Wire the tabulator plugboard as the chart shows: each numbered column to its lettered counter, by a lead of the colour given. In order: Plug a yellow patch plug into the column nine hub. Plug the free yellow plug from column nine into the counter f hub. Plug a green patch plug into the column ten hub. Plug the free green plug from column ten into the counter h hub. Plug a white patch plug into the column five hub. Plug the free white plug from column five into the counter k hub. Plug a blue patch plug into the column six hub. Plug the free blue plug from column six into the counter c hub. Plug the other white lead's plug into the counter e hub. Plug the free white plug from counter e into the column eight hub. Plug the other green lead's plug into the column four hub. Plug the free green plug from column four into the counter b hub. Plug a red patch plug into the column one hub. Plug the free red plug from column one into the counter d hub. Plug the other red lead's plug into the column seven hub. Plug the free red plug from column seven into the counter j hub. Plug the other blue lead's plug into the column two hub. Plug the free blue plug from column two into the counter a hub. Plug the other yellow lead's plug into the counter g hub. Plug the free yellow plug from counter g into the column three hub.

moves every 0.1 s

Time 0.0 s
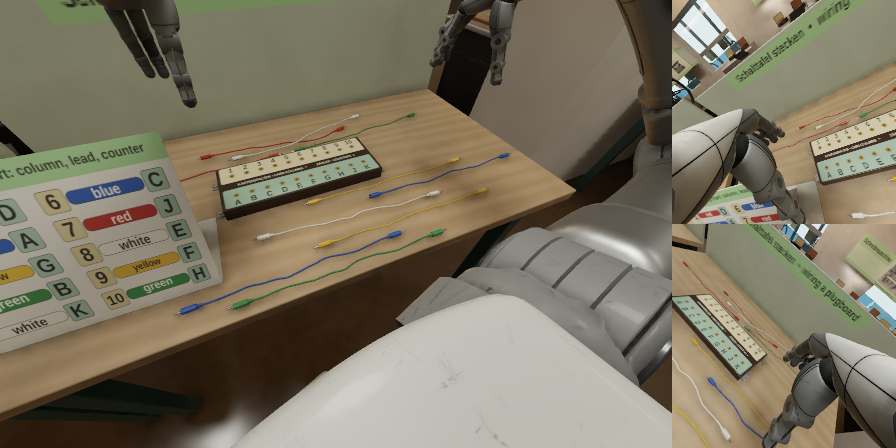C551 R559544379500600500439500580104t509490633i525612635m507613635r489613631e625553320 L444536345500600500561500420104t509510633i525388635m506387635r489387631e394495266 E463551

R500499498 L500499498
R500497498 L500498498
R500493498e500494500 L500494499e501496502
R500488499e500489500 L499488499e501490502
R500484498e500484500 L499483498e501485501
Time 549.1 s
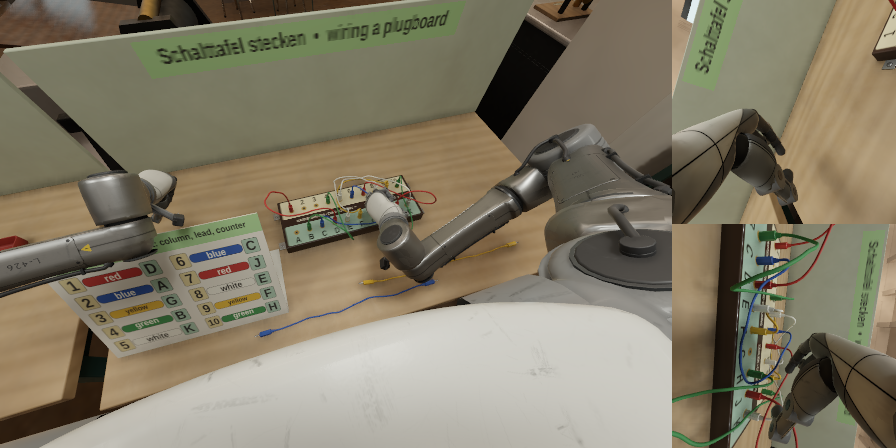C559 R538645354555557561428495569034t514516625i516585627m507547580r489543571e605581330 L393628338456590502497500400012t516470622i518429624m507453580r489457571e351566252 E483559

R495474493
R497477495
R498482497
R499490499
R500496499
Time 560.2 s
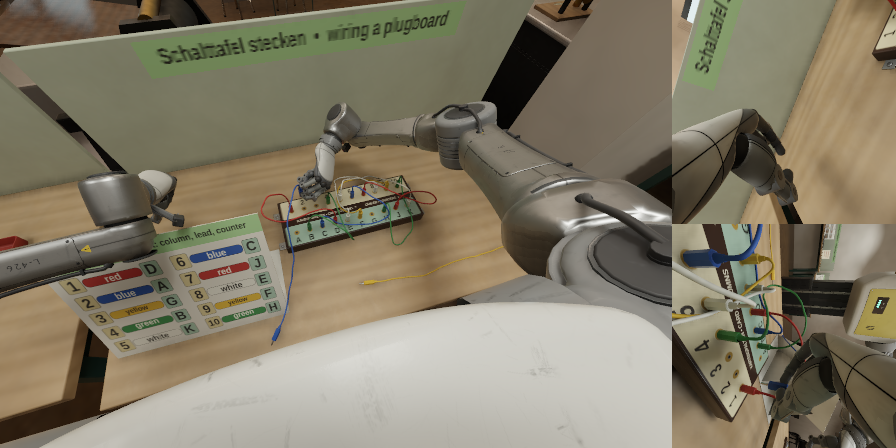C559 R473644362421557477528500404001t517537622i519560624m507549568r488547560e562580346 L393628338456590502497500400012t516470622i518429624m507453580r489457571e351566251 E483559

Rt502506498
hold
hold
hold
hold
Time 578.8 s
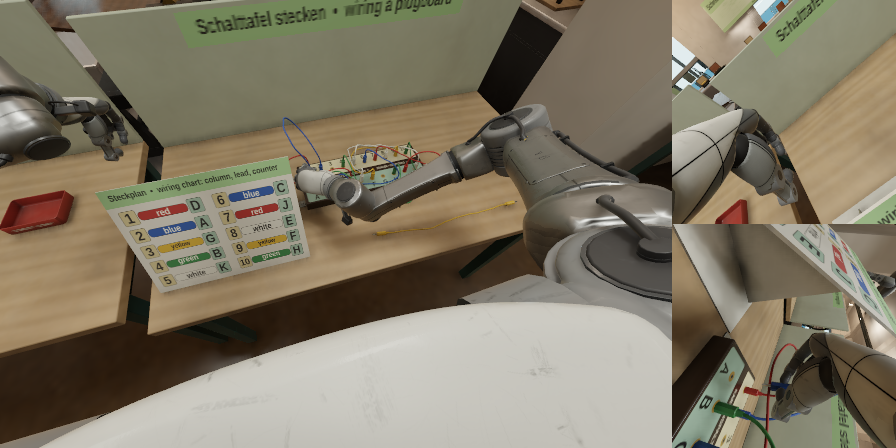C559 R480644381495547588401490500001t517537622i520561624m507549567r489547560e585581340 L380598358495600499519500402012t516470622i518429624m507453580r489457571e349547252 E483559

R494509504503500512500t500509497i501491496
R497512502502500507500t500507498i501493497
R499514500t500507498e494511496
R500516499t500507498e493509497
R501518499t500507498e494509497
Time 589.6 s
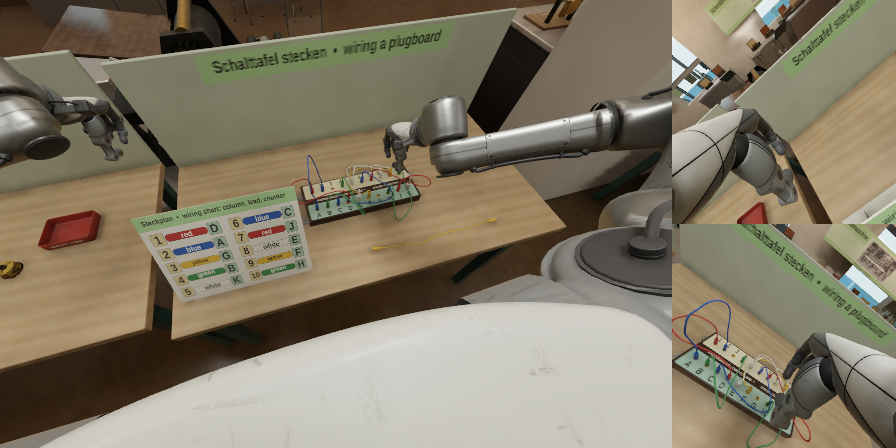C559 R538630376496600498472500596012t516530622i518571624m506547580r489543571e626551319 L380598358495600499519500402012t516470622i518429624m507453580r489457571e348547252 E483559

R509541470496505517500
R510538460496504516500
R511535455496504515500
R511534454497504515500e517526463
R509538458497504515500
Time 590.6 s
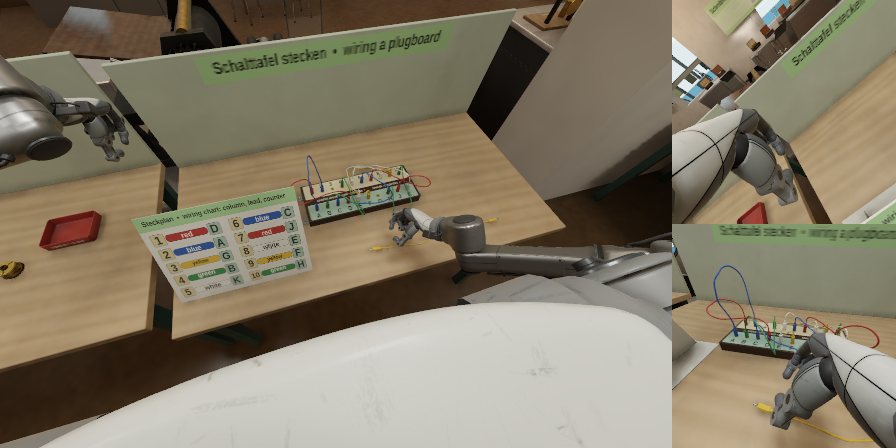C559 R544676344447585492485500599012t516530622i518571624m506547580r489543571e636592278 L379598358495600499519500402012t516470622i518429624m507453580r489457571e348547252 E483559

R496536493500502505500
R494527496
R495515498
L500499499
hold
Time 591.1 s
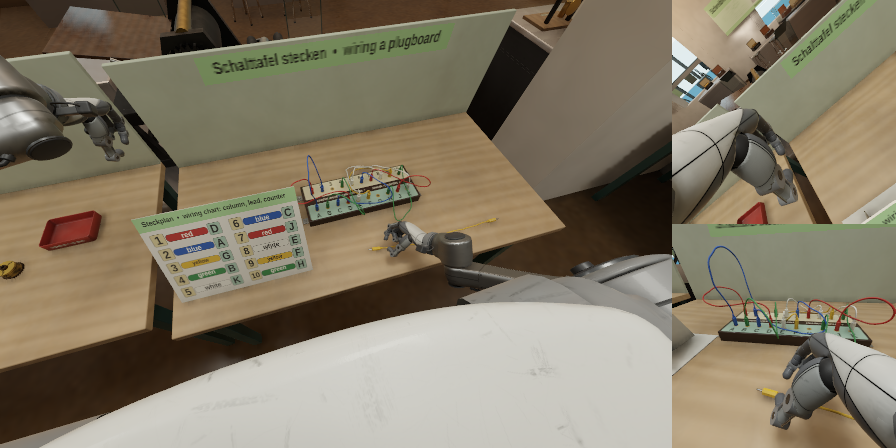C559 R542688342443582493487500599012t516530622i518571624m506547580r489543571e630605269 L379598358495600499519500402012t516470622i518429624m507453580r489457571e348547252 E483559

hold
hold
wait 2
R500499500
hold
R501499500
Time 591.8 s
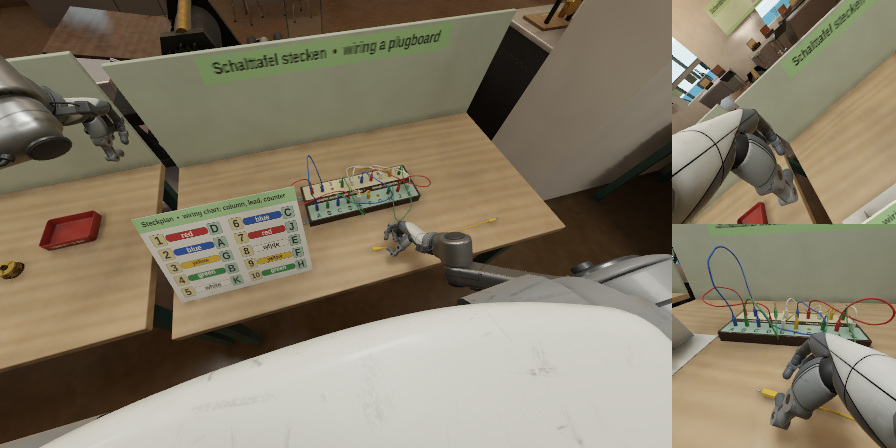C559 R542688343443582493487500599012t516530622i518571624m506547580r489543571e630605270 L379598358495600499519500402012t516470622i518429624m507453580r489457571e348547252 E483559

hold
hold
R494506500
R489513501
R488517501
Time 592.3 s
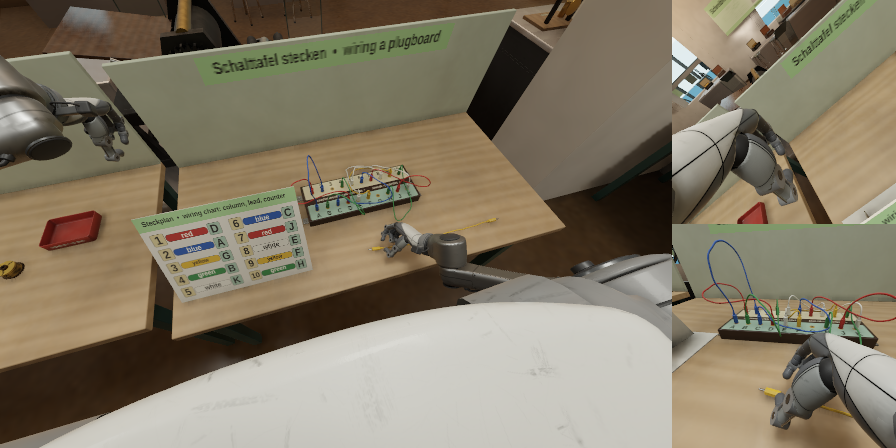C559 R539692343443582493487500599012t516530622i518571624m506547580r489543571e627608270 L379598358495600499519500402012t516470622i518429624m507453580r489457571e348547252 E483559

R490516501500501500500
R493517501
R495517500
R497512499500500500500
R499507499
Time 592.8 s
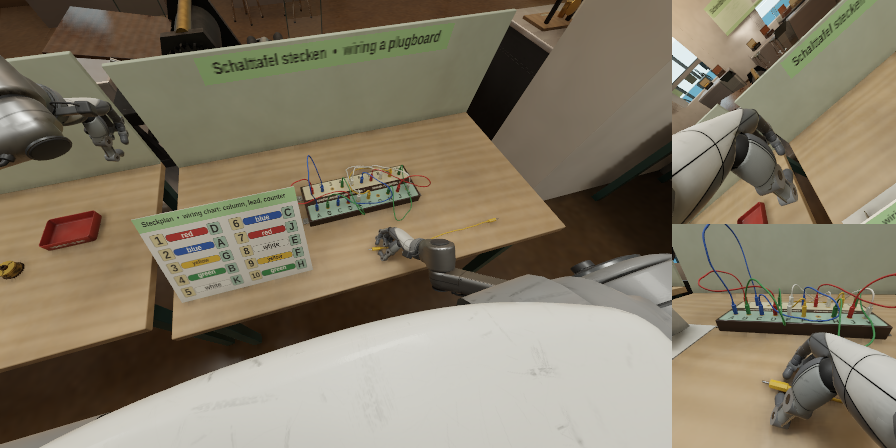C559 R536700344443582493488500599012t516530622i518571624m506547580r489543571e621616268 L379598358495600499519500402012t516470622i518429624m507453580r489457571e348547252 E483559

R499503500
R500502499
hold
Rt500501500i500498500
Rt500504500i500495500
hold
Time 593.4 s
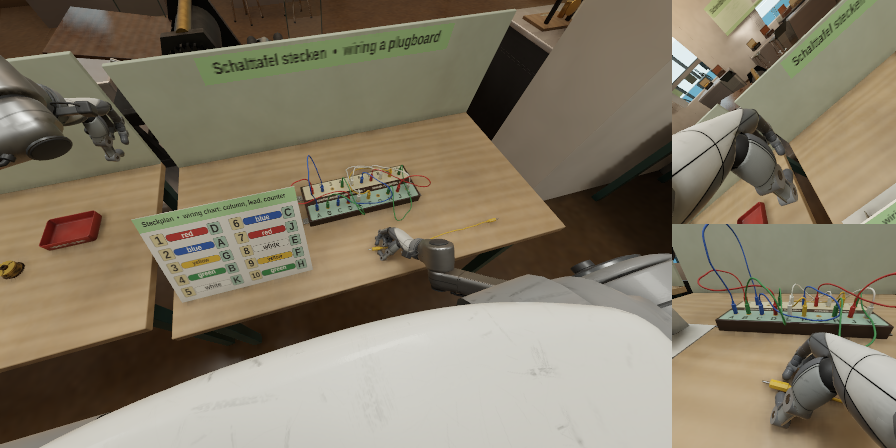C559 R536700344443582493488500599009t517533622i518568623m506547580r489543571e620616269 L379598358495600499519500402012t516470622i518429624m507453580r489457571e348547253 E483559

Rt500504500i500495500
Rt500504501i500496501
Ri500496501
Rt501504500i501495500
Rt501505500i501495500
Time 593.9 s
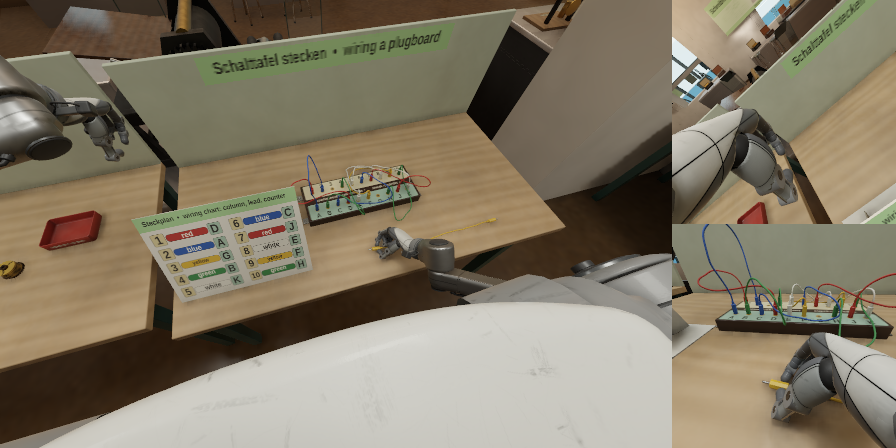C559 R536700344443582493488500599001t517537622i519563624m506547580r489543571e620616269 L379598358495600499519500402012t516470622i518429624m507453580r489457571e348547253 E483559

Rt500502499i500498499
Rt501507498i501494497m500500498r500500498
Rt501512496i502489494m500500496r500500497
Rt501513495i502487493r500500497
Rt501513496m500500497r500500497
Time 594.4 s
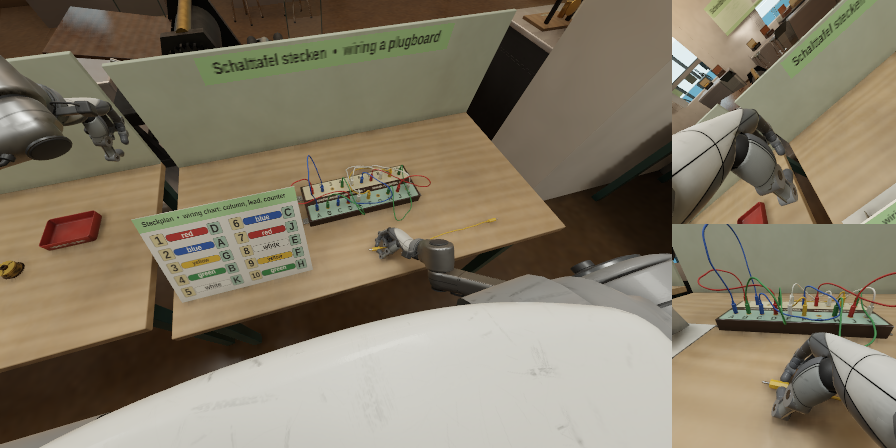C559 R536700344443582493488500599000t518539621i519562623m506547576r489543568e620616268 L379598358495600499519500402012t516470622i518429624m507453580r489457571e348547253 E483559

Rt501512496m500500497r500500497
Rt501512496i502488494m500500497r500500497
Rt501512496m500500497r500501497
Rt501512496m500500497r500501497
R501499499t501512496m500500497r500501497
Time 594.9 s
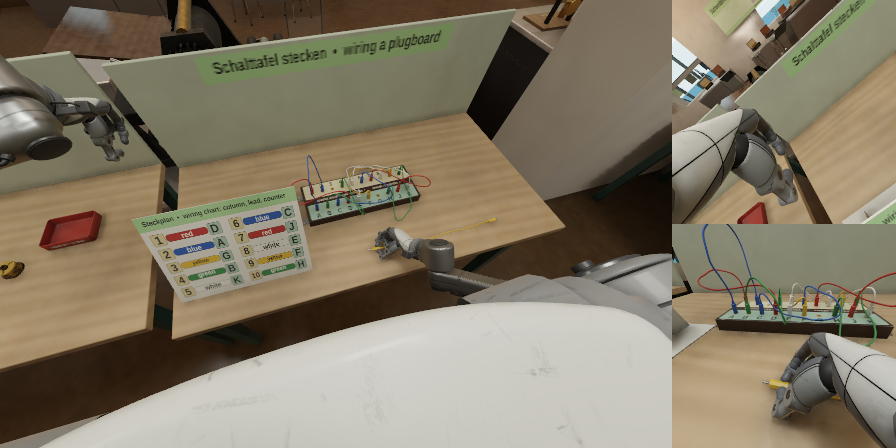C559 R536700344443582493488500599000t518539622i519562623m507547571r489544563e620616269 L379598358495600499519500402012t516470622i518429624m507453580r489457571e348547253 E483559

R501492499t501512496m500500497
R501483500t501510496i502490495m500501498r500501498e511486513
R501473502t500506498i501494498m500501498
R500464503500499499500t500506498m500501499r500501499
R498454506501498493500t500507498i501493497r500501499
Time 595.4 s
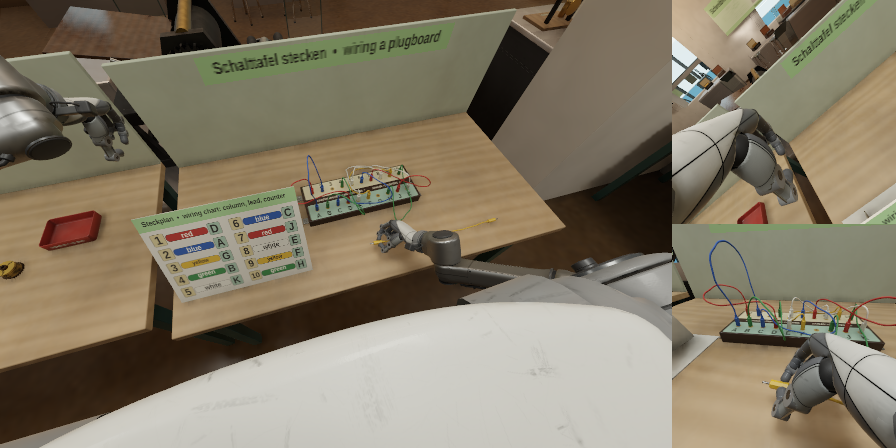C559 R536687345445583493487500599000t518539622i519562624m507548568r489546560e627607275 L379598358495600499519500402012t516470622i518429624m507453580r489457571e348547252 E483559

R498448508502497487500t501509497i502491495
R499444509502496483500t501510497i502489495
R499443511502496480500t501511496i502488494
R499444517504495477500t501513496i502487494
R498449523505494473500t501513495
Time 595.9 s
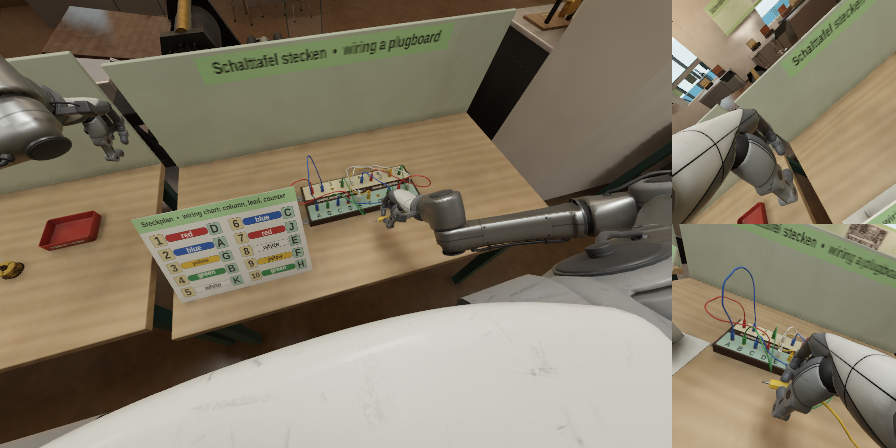C559 R536659353477597497481499598000t518539622i519562624m507548568r489546560e632578303 L380598358495600499519500402012t516470622i518429624m507453580r489457571e348547252 E483559

R499460531505493471500t501513495e475468551
R499472538506493470500t501513495e468479549
R499484545507493470500t501513495e462492545
R499493549508493471500t501513495e458500541
R499499548509493471500t501513495e457505536
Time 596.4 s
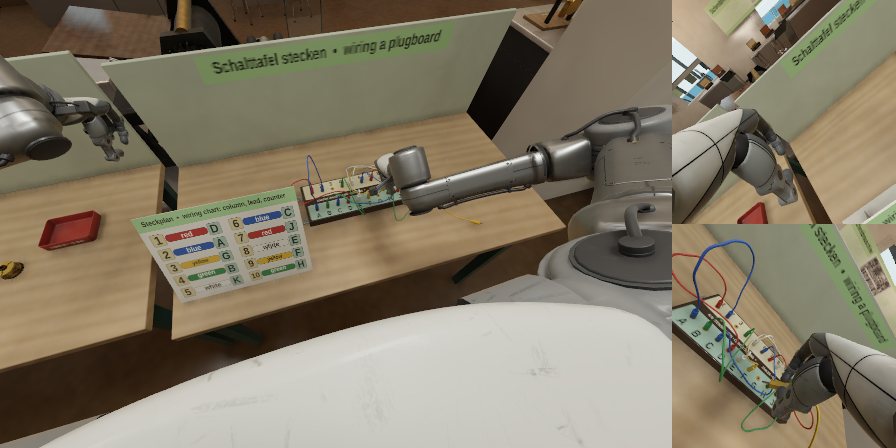C559 R539649376529595509469500595000t518539622i519562624m507548568r489546560e616568326 L380598358495600499519500402012t516470622i518429624m507453580r489457571e348547252 E483559

R499502543510494471500t501513495e456509531
R499505536511494471500t501513495e456513526
R498508529512493472500t501513495i503487493e457516521
R498516522512493473500t501512495e457522516
R498525516512494475500t501512495e458527511
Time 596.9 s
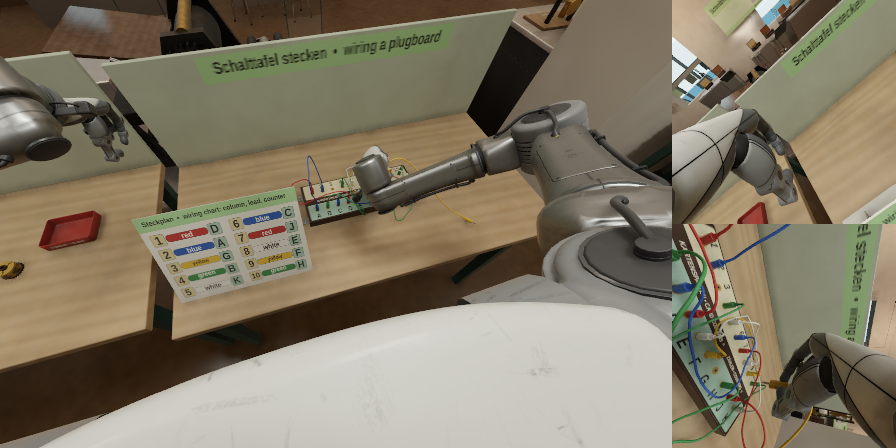C559 R540654393568566531459501591000t518539622i521562624m507548568r489546560e595575338 L380598358495600499519500402012t516470622i518429624m507453580r489457571e348547252 E483559

R499534511508496484500t501512495e466528504
R499538506t501513495
R500536502501499499500t501513495
R500529500t501512495
R500516499t501512495
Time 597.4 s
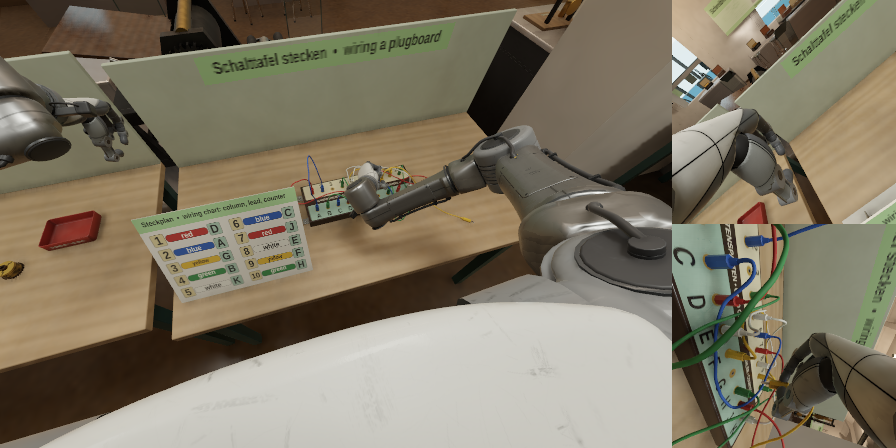C559 R540671396574557535457501590000t518539622i521562624m507548568r489546560e584588337 L380598358495600499519500402012t516470622i518429624m507453580r489457571e348547251 E483559

Rt501513495
Rt501511496i500489494
Rt501506498i500493497
Rt501505499i500494498
hold
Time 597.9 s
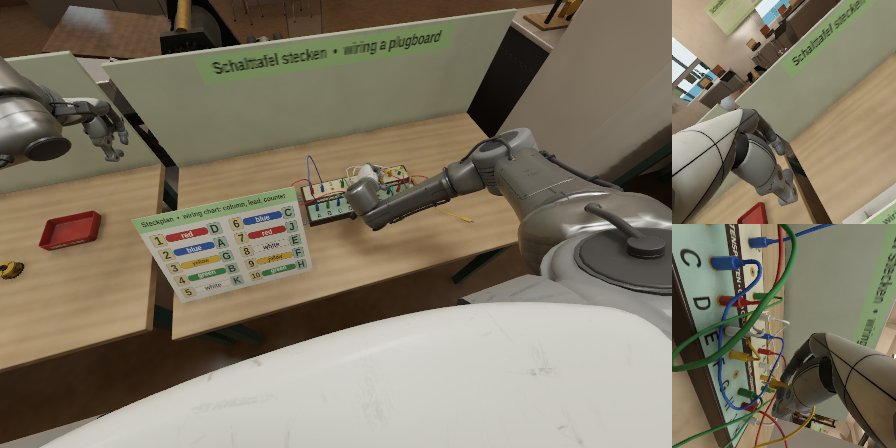C559 R540671396574558536456500590000t518539622i519562624m507548568r489546560e584589337 L380598358495600499519500402012t516470622i518429624m507453580r489457571e348547252 E483559

Ri501494497
hold
R500500499501500500500
R498501495503500500500
R496503492505500500500
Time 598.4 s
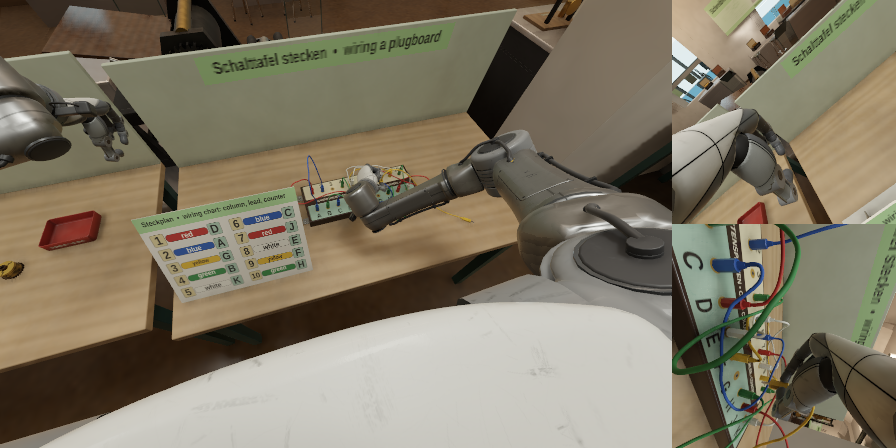C559 R540672395573557537456498590000t518539622i519562624m507548568r489546560e583590336 L380598358495600499519500402012t516470622i518429624m507453580r489457571e348547252 E483559

R496506491505500499500
R497510493504500499500
R499512496e491508498
R500514498e491507499
R500516499e491509497
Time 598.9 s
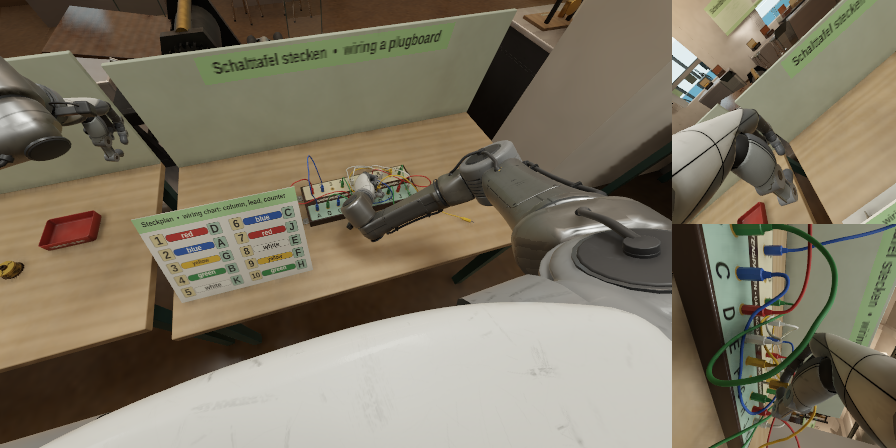C559 R538678393574554540456494590000t518539622i519562624m507548568r489546560e580594335 L380598358495600499519500402012t516470622i518429624m507453580r489457571e349547252 E483559

R501517499e491511496
R501512499
R502506499
R503502502
R504500505
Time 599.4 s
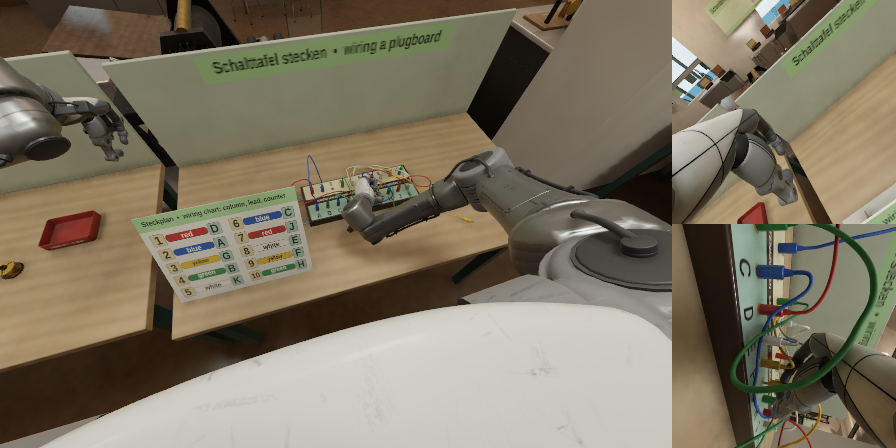C559 R539683394574554540456494590000t518539622i519562624m507548568r489546560e577598333 L380598358495600499519500402012t516470622i518429624m507453580r489457571e349547252 E483559

R505499507
R506499507
R504499504
R502499501
hold
hold
